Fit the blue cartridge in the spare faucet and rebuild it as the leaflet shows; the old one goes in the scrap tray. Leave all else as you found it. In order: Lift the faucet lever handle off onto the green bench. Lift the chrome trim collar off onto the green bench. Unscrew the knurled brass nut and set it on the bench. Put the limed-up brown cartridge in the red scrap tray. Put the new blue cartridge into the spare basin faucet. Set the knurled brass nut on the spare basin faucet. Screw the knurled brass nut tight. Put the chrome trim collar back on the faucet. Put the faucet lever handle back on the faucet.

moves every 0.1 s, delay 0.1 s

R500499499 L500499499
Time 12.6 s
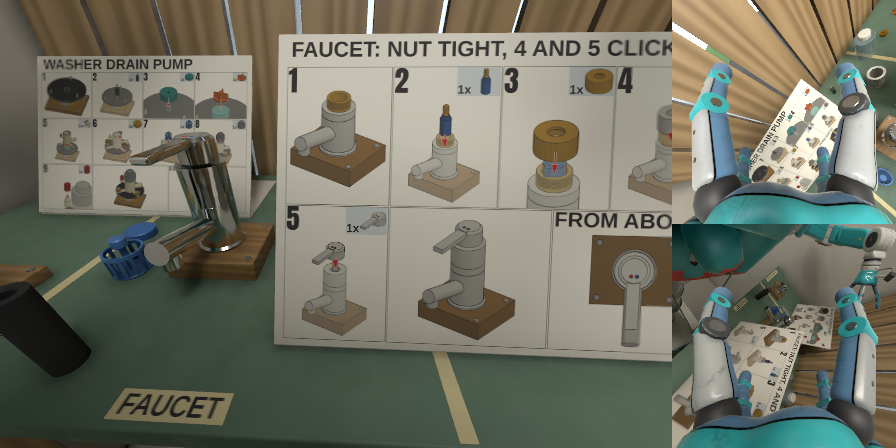C532 R543457276410542509500481598126t500427623i572500623m500572623r428500623e613499247 L434448346538549578591497458126t500573623i573500623m500427623r427500623e359462278

R500497499 L500497499
R500492499e506490495 L500492499e500495501
R499486499e510480491 L499485499e500489501
R500480499e510474491 L499479499e500483500
R500476499e508472494 L500475499e500478500
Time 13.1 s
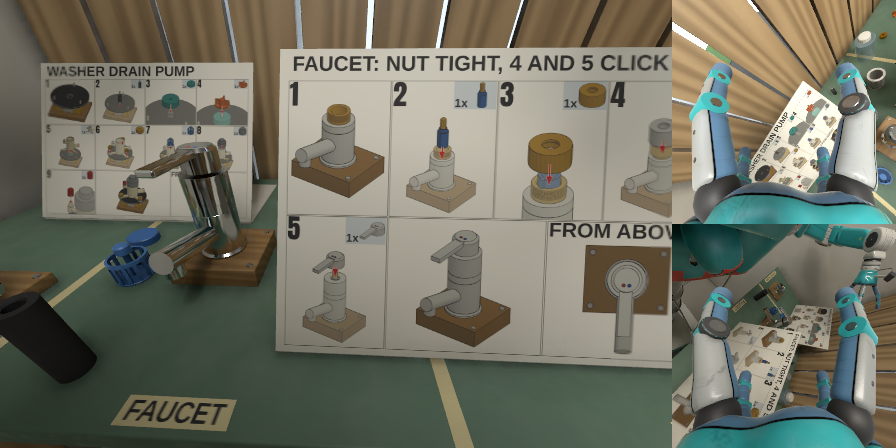C532 R543457276410542509500481598126t500427623i572500623m500572623r428500623e616497245 L434448346538549578590497458126t500573623i573500623m500427623r427500623e360463279

R500474499e506471496 L500474499e500476499
R500476499e504474496 L500476499e500478499
R499478499e503477496 L500479499e500480499
R499479499e503478496 L500479499e500480499
R500480499e503479496 L500480499e500481499
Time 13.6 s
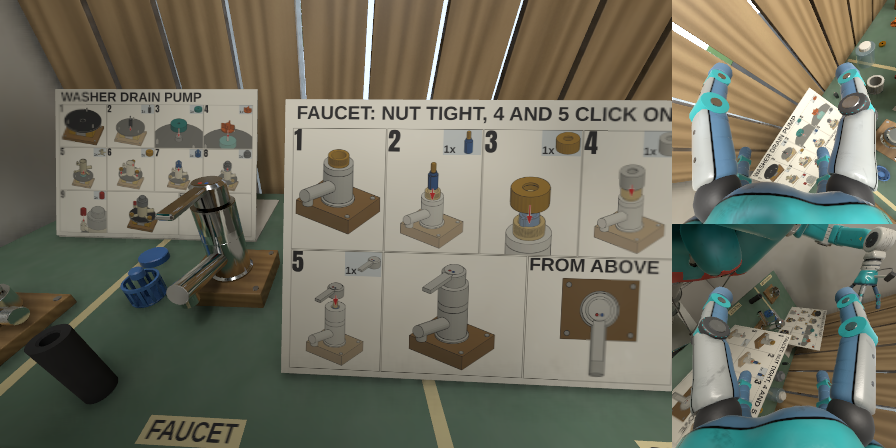C532 R543455276410542509500481598126t500427623i572500623m500572623r428500623e619493243 L434446346538549578591497458126t500573623i573500623m500427623r427500623e360461278

R500481499e502480497 L500480499e500482500
R500481500e502481497 L500481500e500483500
R500482500e502481497 L500482500e500483500
R500480499e502480497 L500480499e500482499
R500481499e502480497 L500481499e500483500
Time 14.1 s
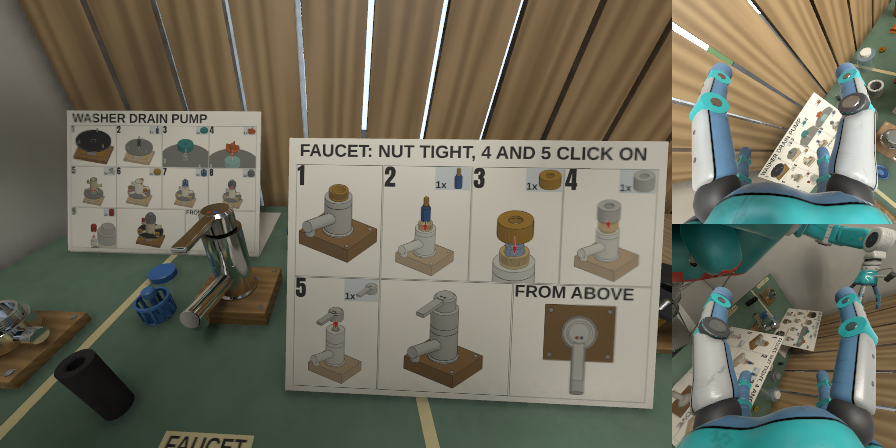C532 R543456276410542508500481598126t500427623i572500623m500572623r428500623e620492241 L434447346538549578591497458126t500573623i573500623m500427623r427500623e360461278

R500481499e502480497 L499481499e500483500
R500481499e502480497 L500481499e500482500
R500480499e502479497 L500479499e500481500
R500479499e502478497 L500478499e500481500
R500481500e503479496 L500481500e500483501
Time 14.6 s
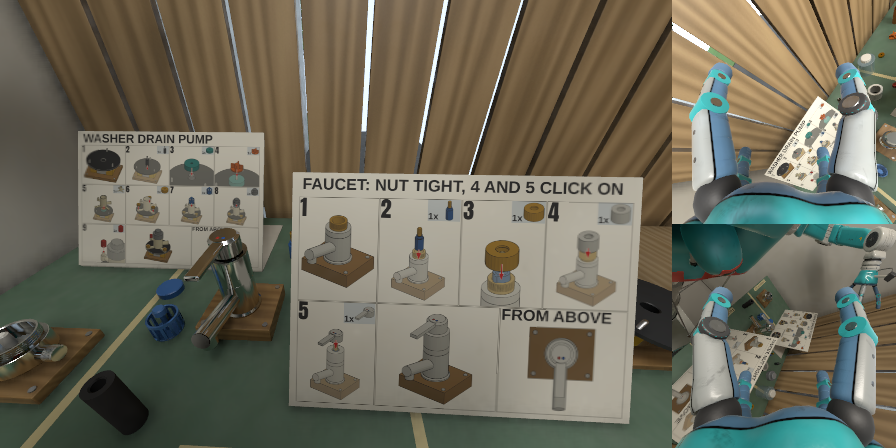C532 R543456276410542508500481598126t500427623i572500623m500572623r428500623e621492240 L434447346538549578591497458126t500573623i573500623m500427623r427500623e360461278

R499486500e503483495 L500487500e499489501
Re502491496 L500494499
R500498499
hold
hold
